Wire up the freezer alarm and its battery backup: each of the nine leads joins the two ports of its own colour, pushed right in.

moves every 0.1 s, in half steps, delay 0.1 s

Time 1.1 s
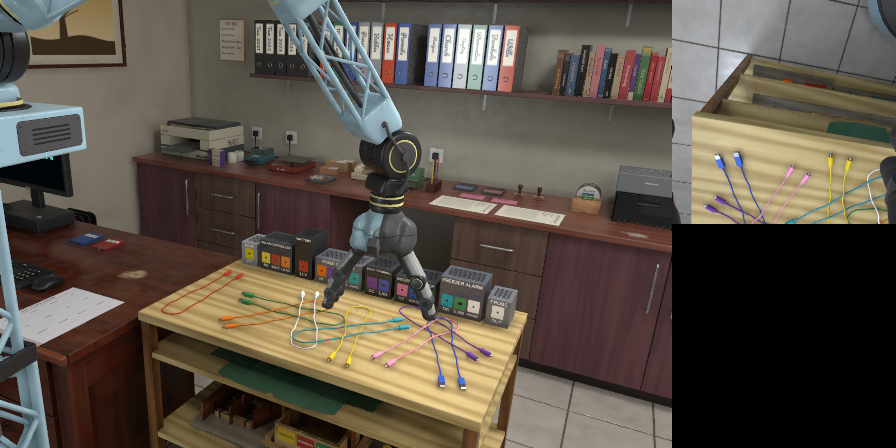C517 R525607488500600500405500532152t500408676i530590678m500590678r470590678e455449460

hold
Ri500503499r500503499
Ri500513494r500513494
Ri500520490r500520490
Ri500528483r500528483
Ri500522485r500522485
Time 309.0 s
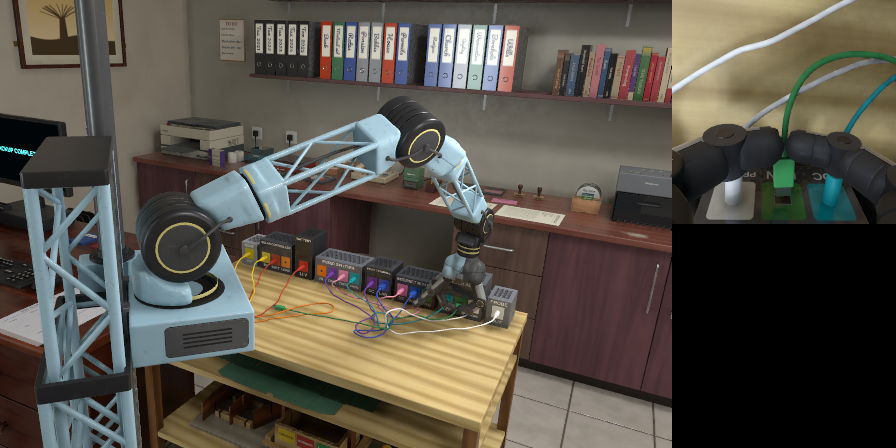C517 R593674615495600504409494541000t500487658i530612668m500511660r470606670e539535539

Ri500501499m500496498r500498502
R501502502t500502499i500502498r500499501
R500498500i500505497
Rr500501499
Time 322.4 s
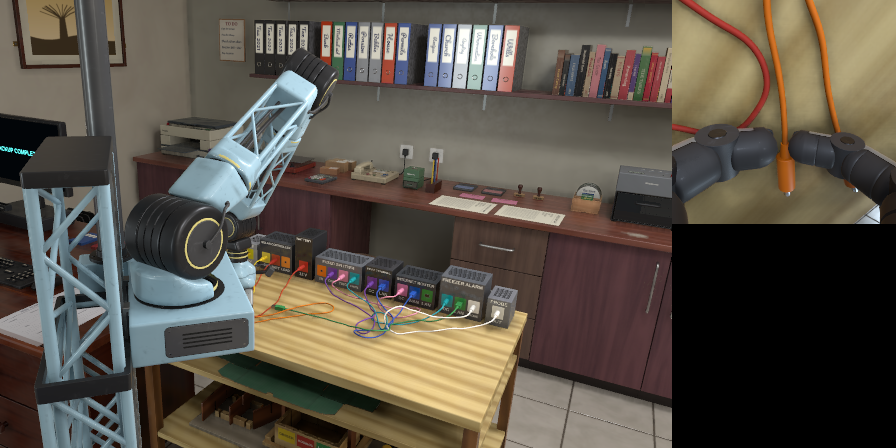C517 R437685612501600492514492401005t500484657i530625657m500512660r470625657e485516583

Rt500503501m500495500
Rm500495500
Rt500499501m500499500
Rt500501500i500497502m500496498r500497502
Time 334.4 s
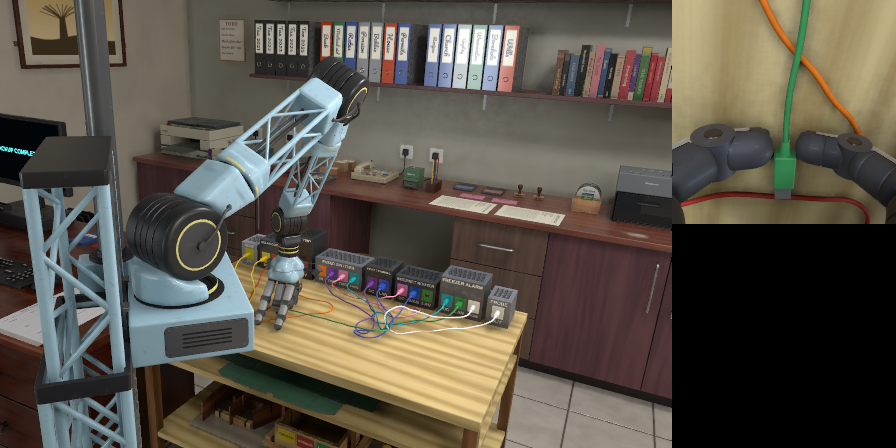C517 R470685628498600496467496406013t500481656i530622659m500517660r470625657e502519574

Rt500503501m500495500
hold
hold
Rt500503502m500496501
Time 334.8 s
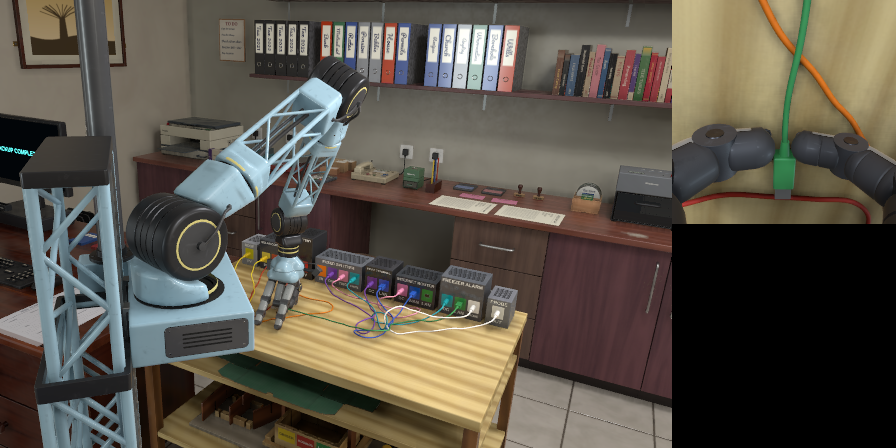C517 R470685628498600496467496406008t500483656i530624657m500514659r470625657e502519574

Rm500496501
Rt500502502m500496501
Rt500503501m500495500
Rt500499500i500499501m500498499r500499501
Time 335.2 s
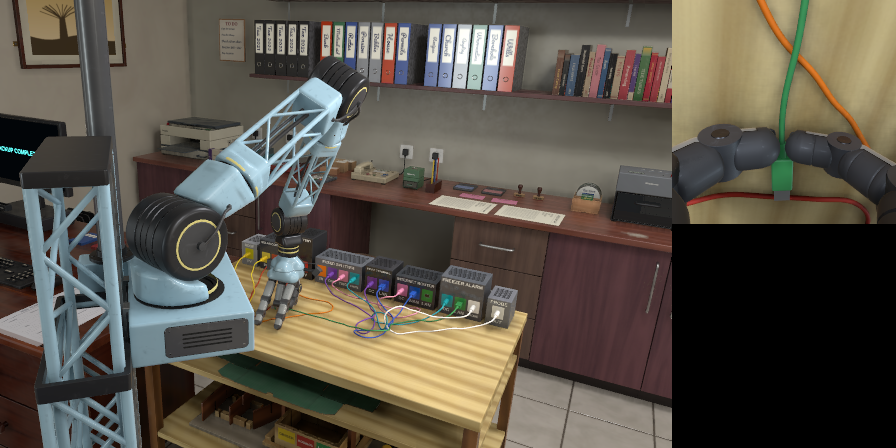C517 R470685628498600496467496406003t500485657i530625657m500511660r470625657e502519574

Rt500502499i500495504m500495497r500497503
Rt500504499i500493506m500492496r500492507
Rt500504499i500492506r500491508
Ri500492506r500491507
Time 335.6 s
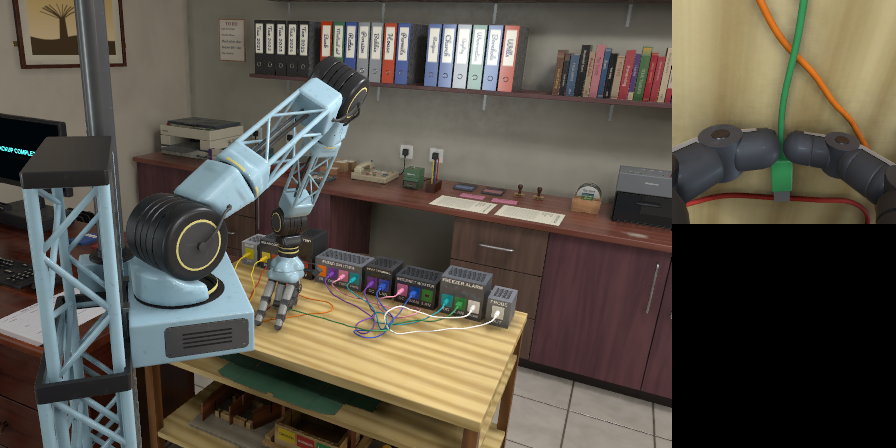C517 R470685628498600496467496406001t500485656i530621660m500509659r470622659e502520574

R499498498t500502500i500492506m500495498r500491506
R499488498i500492505m500496498r500496503
R500478500i500492505m500496498r500499500
R500470500r500503497
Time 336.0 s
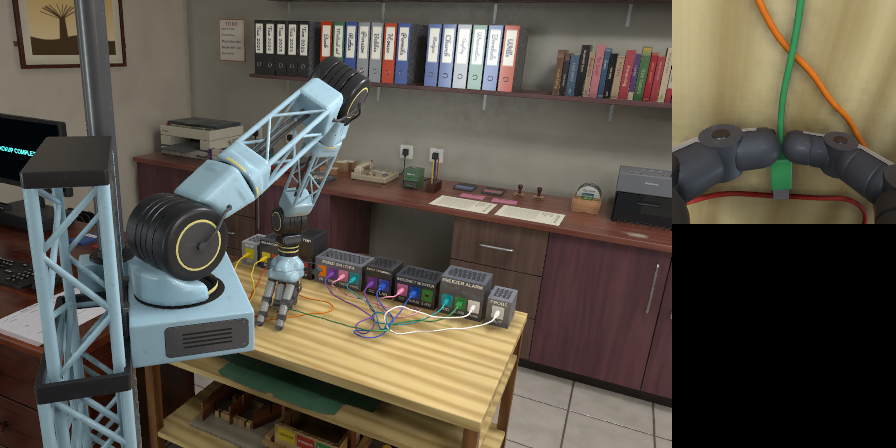C517 R470684628498600495467495406000t500485657i530610668m500509660r470610669e502518573

R499460498i500496503r500504497
R499458498t500502500m500497499
R500470500i500499501r500506496
Ri500501500
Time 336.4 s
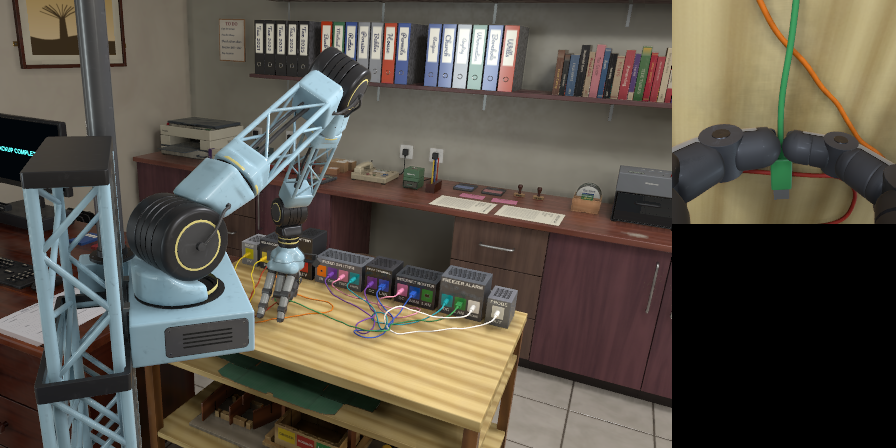C517 R470676628498600496467496406001t500485657i530605671m500509660r470609669e502513569

Ri500501499
R500500500
R500496500
R506482500500506500500
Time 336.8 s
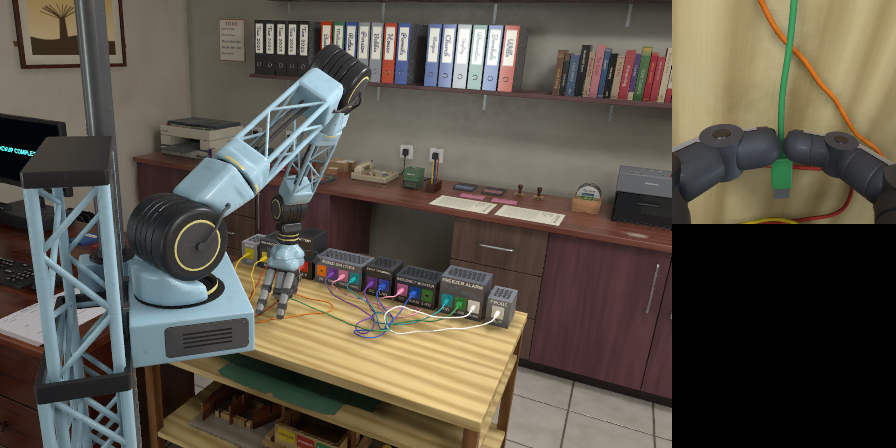C517 R470676628498600496467496406001t500486658i530606670m500509660r470614666e502513569

R514464498500514500500
R526446497500524500500
R534438495500530500500t500502499i500501500m500496498
R548436495498534501500t500503499i500499501m500495497
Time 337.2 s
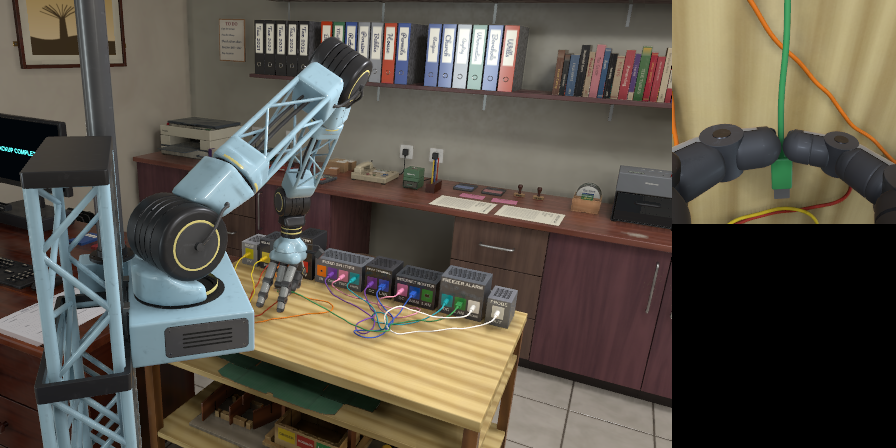C517 R474667628498600496456496410001t500486658i530606670m500509660r470614666e503506563

R559442494498536501500i500497502r500499501
R571454493498538501500
R577466493500538500500i500499501
R581478492501538502500i500501499r500501499
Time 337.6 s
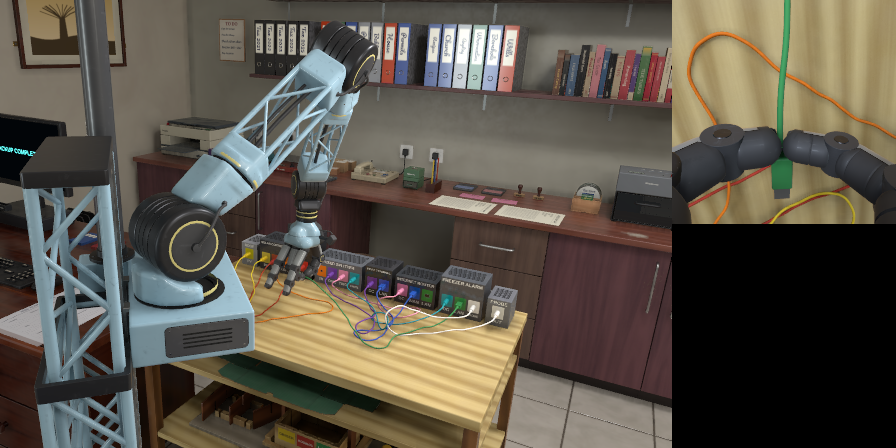C517 R486656626497600496434495425000t500486658i530604672m500509660r470613667e506500553

R585486491501538502500i500502499
R586494489498538501500i500502498
R584498489498538501500r500499500
R585500491500536500500
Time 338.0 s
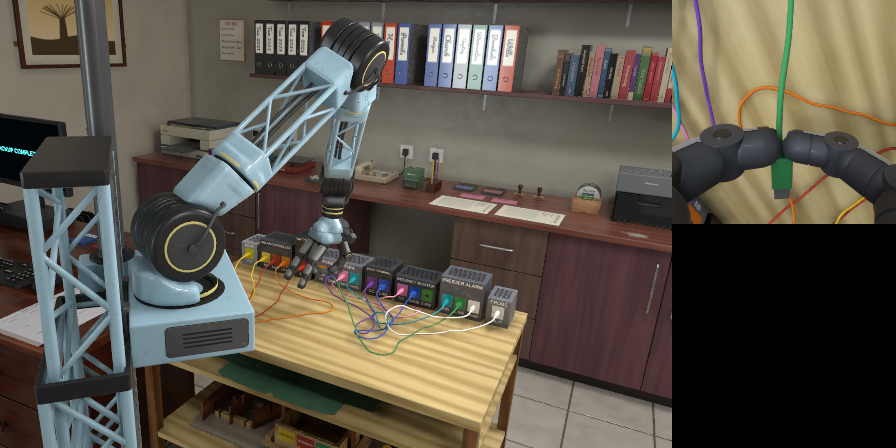C517 R504654625495600497416494446000t500486658i530606670m500509660r470614666e511501547

R587500491500536500500i500501499r500497502
R584500489500538500500i500501500r500496503
R584500489500538500500
R584500489500538500500
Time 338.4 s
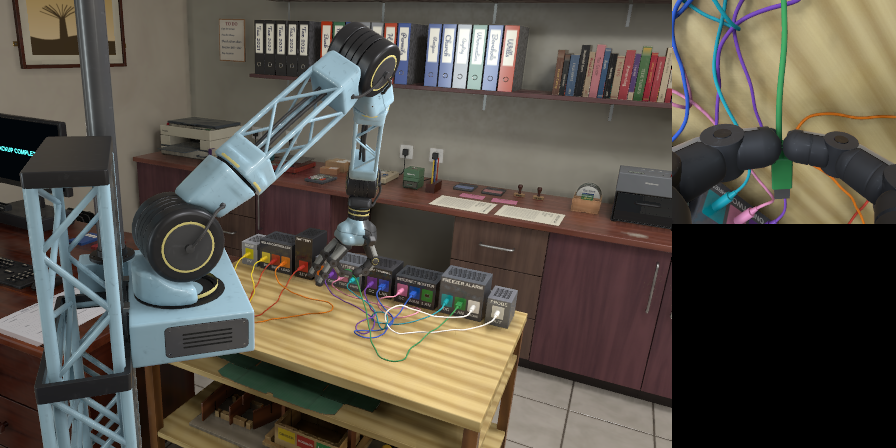C517 R521654623494600498405493471000t500486658i530608669m500509660r470610668e516503543

R587500491500538500500
R587502491500538500500
R583504492500536500500
R583512494499536498500
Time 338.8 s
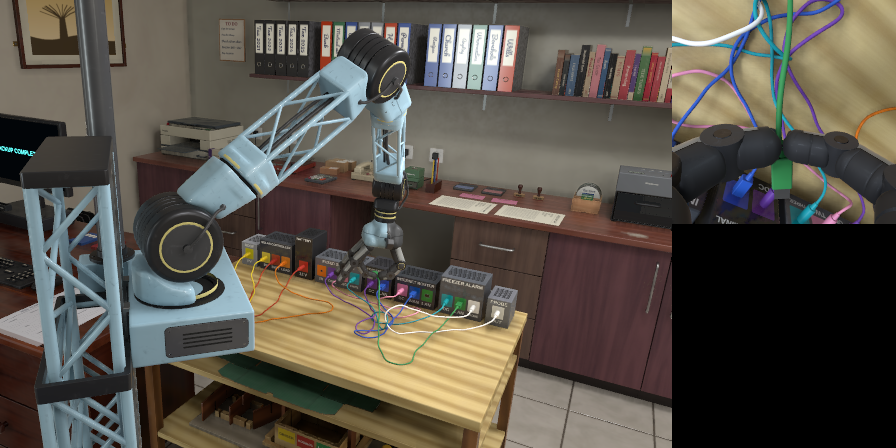C517 R537654621493600499400493494000t500486658i530608670m500509660r470608670e520505541

R582520496501538498500
R577530502502538499500
R571540503502536499500
R564546507500532500500
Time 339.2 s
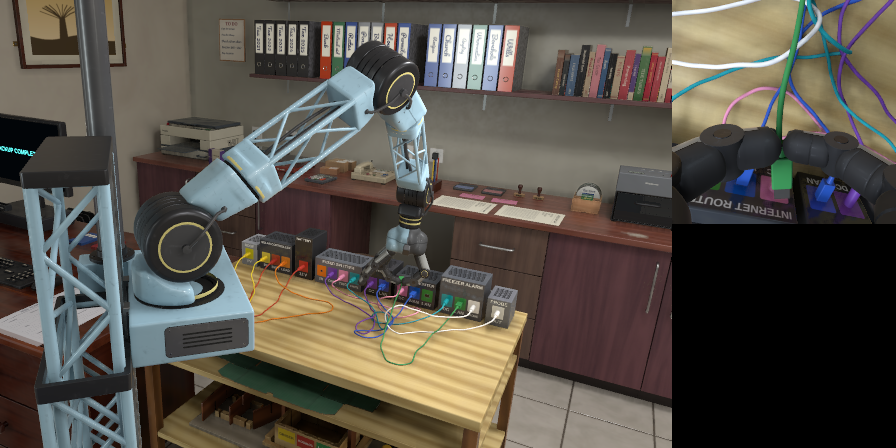C517 R556659621493600502403492525000t500486658i530608670m500509660r470608670e526514541

R553550510500526500500
R539548512500516500500
R530546510501508498500
R521536509
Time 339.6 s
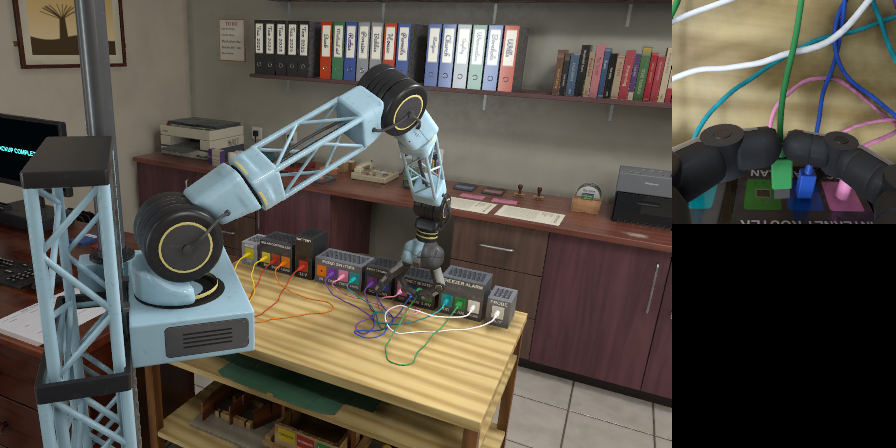C517 R566669623492600502409492540000t500486658i530608670m500509660r470608670e530524545

R514526506
R507514502
Ri500498501r500499500
Rt500502499m500496498
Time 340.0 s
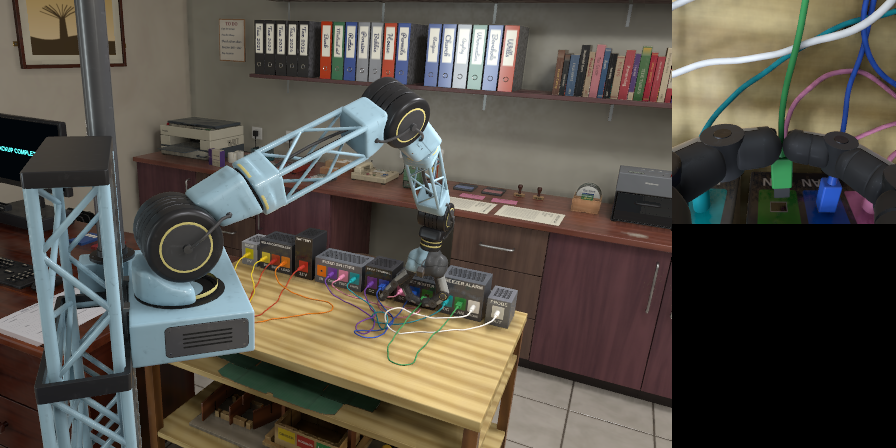C517 R568674624493600503409492540000t500486658i530608670m500509660r470608670e531528546

Ri500499500
R501500502i500501500
R505500509502500499500
R509500516504500499500
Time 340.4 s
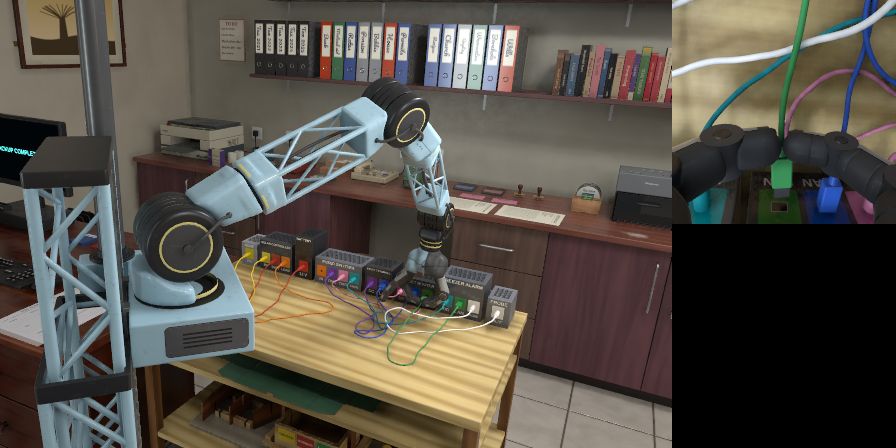C517 R568674624493600503409493540000t500486658i530607670m500509660r470607670e532528546

R509502516
R505506511i500501499
R504504507
hold
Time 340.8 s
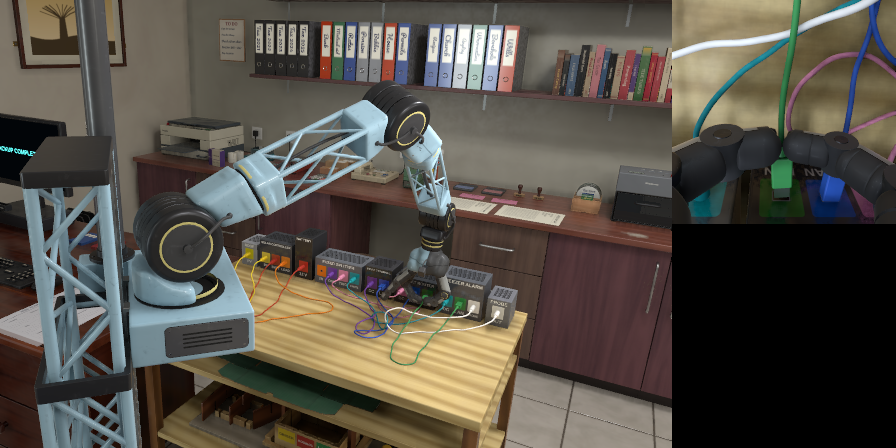C517 R570675627494600505409492540000t500486658i530608670m500509660r470607670e532530547

Ri500499500
R498500499
hold
R500500500502502499500
R501502502
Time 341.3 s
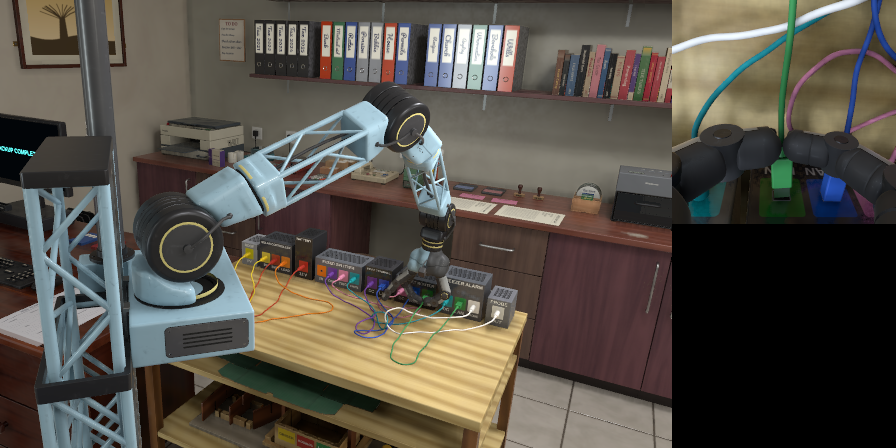C517 R570675627494600505409492540000t500486658i530607670m500509660r470607670e532530547

R501504504
R504504505
R505502509498498501500
R505500509498496501500
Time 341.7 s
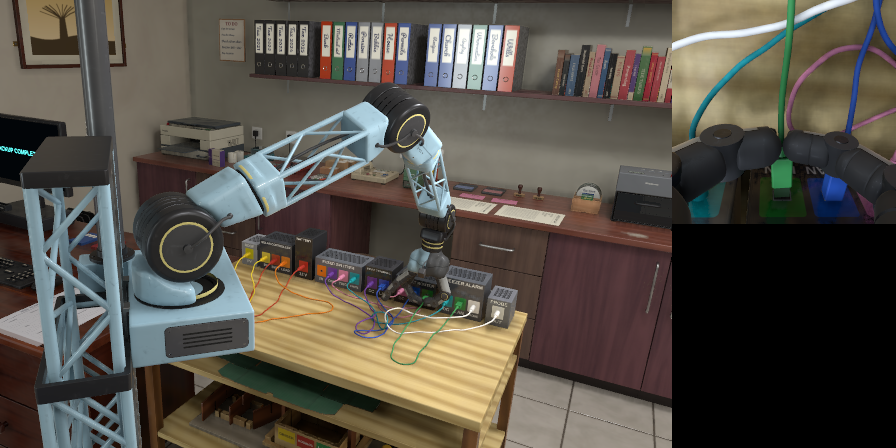C517 R571676628494600506409492541000t500486658i530607670m500509660r470607670e532531548

R502498508498496501500
R501498504m500495498r500499501
Rt500503499i500497502m500494497r500497502
Ri500494503r500494503
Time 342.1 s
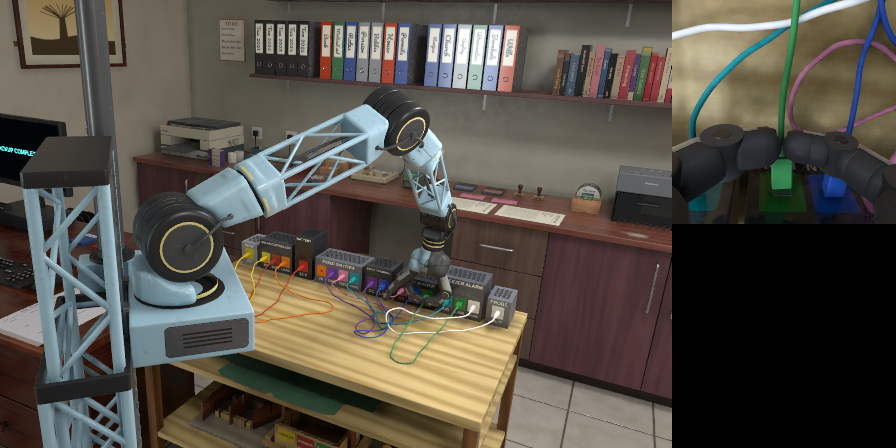C517 R571675629493600504408492539000t500486658i530607670m500509660r470607670e532532549

Ri500498501r500498501
R502502506501500502500i500505497r500505497
R501502512499498504500i500510495r500510494
R502500514500498506500i500510494r500510494
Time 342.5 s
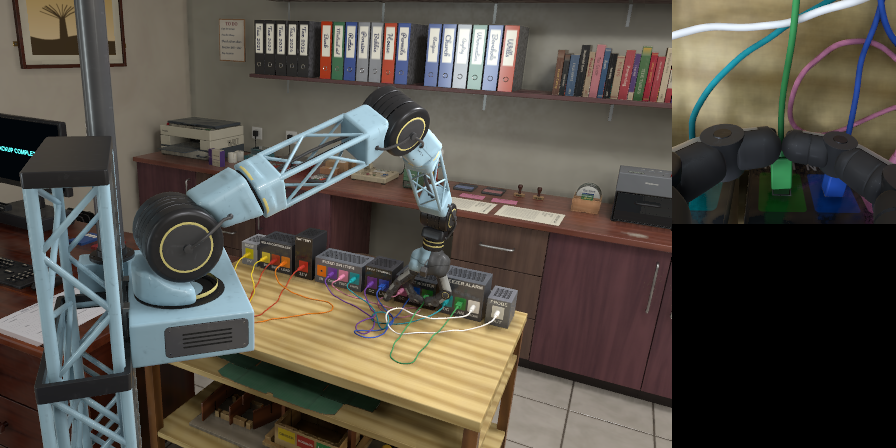C517 R571676630493600504408492539000t500486658i530606670m500509660r470606670e533534549

R500498515i500506496
R500498516501498502500t500504498m500493496
R501498518
R503498518t500505497m500492495
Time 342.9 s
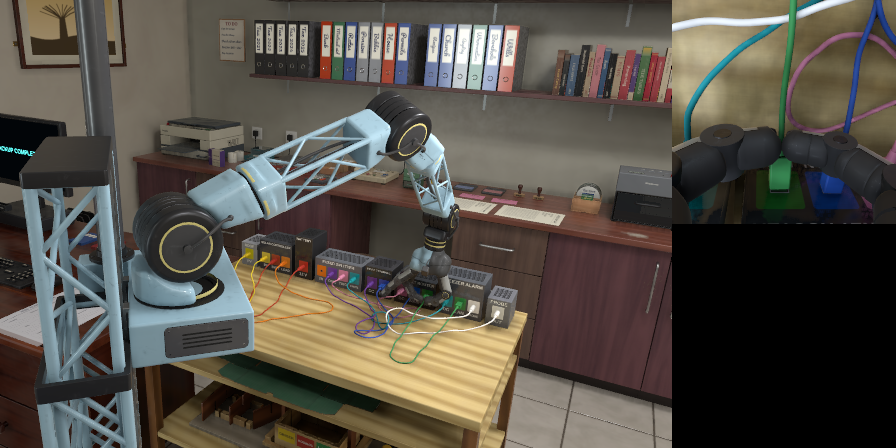C517 R571676631490599504408489538000t500486658i530614665m500509660r470615665e533536549

R505498519i500499501m500491495r500499500
R506500523
R507500527t500506497i500498501m500490494r500498501
hold
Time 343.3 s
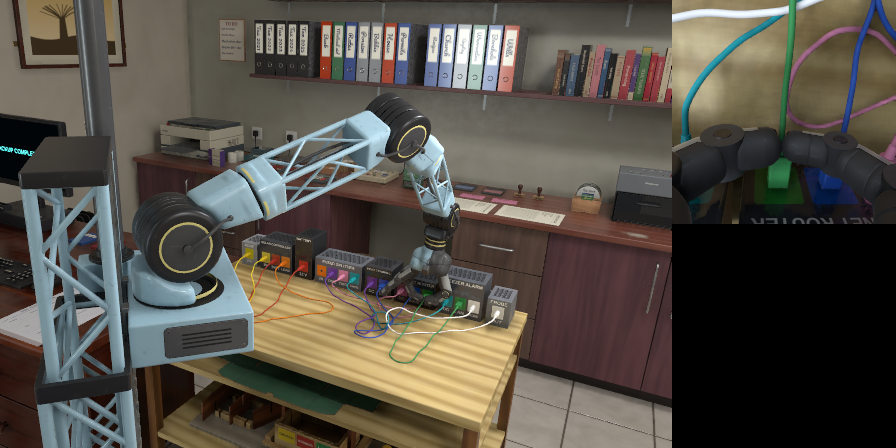C517 R571675631490599504408489538000t500486657i530614666m500509660r470613666e533536550

Rt500507496i500498501m500488493r500498502
Rt500508496i500498501r500498502
hold
Ri500498502m500487493r500497501
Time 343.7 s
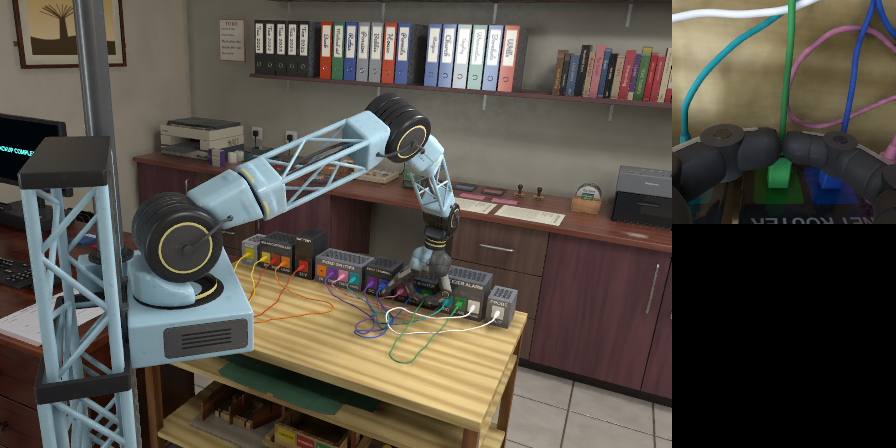C517 R571675632490599504408489538000t500486657i530611667m500509660r470611667e533536550

R505500517t500505497i500503499m500492495r500502498
R501500510t500499499i500509493m500501498r500509493
R499500504t500495500i500512490m500508500r500512491
R499498502t500494501m500509501r500510492
